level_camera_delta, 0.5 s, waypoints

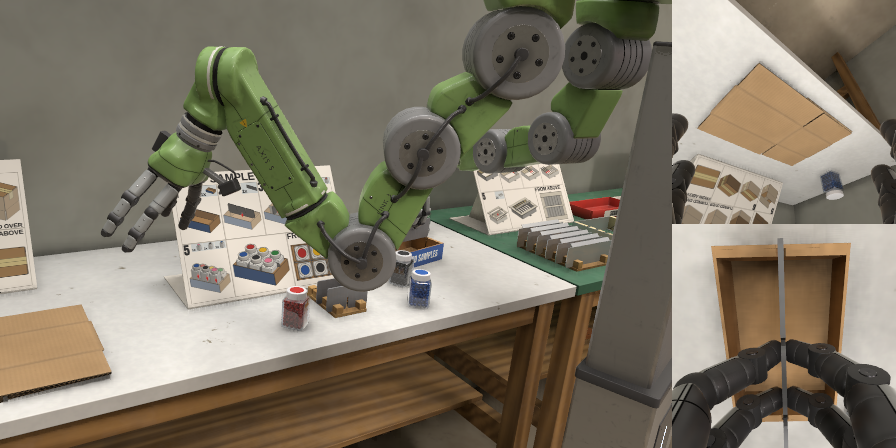R 236 491 1591, 0 100 0, 67 0 -74, 0, tips 18 -6 146, 18 6 147, -18 6 146, -18 -6 146. L -257 292 858, -46 89 6, -27 -8 -96, 126, tips 18 74 147, 18 -74 147, -18 -74 147, -18 74 147. Base. Camera 594, 2 30 95, 100 -7 0

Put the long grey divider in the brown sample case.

R499509501501501501500t500522487i500468479m500471482r500529482 L499500500500500500500 B500500500
